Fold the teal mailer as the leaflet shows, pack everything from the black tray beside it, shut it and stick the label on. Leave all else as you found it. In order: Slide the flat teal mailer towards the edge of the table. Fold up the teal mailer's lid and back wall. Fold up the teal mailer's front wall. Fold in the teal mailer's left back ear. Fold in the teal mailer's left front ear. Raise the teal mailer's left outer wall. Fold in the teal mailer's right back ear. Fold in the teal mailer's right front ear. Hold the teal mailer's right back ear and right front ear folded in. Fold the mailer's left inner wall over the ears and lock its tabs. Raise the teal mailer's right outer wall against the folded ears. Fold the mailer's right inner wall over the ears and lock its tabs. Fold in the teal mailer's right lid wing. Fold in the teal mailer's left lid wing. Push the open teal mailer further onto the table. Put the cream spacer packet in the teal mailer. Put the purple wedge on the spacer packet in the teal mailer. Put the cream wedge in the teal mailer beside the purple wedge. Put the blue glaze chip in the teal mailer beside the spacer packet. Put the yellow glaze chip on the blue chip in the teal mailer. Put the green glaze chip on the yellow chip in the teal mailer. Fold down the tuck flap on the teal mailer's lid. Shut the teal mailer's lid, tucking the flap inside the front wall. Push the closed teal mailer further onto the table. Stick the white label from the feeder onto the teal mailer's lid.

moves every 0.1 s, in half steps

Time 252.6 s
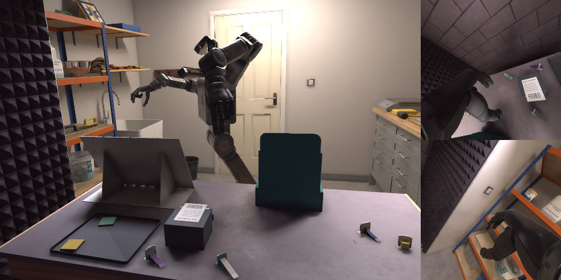C514 R378554727462591482418458461057t515510624i524583626m507583625r490540567l479539559e463536808 L492547471503600501491499600064t515493624i524414625m507414625r490460566l479461559e535484564

B565518427
B563518429
B559517433
B552515440
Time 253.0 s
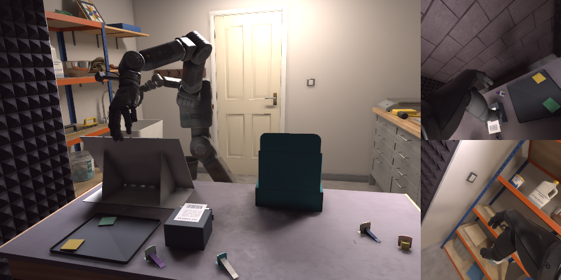C514 R366554739459591490412458479057t515510624i524583626m507583625r490540567l479539559e467536800 L424548465504600501512499599064t515493624i524414625m507414625r490460566l479461559e486483547

B546514447
B538512457
B529509467
B518506478
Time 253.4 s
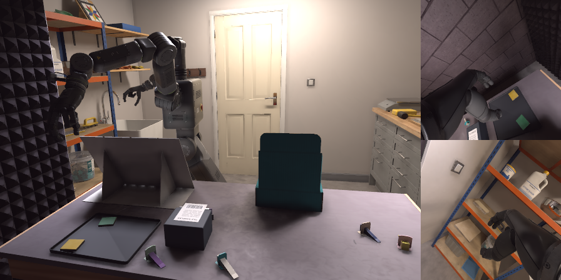C514 R361555747458591495410458489057t515510624i524583626m507583625r490540567l479539559e469536795 L388547468504600500523499597064t515493624i524414625m507414625r490460566l479461559e453483542

B509503490
hold
L508496502
hold
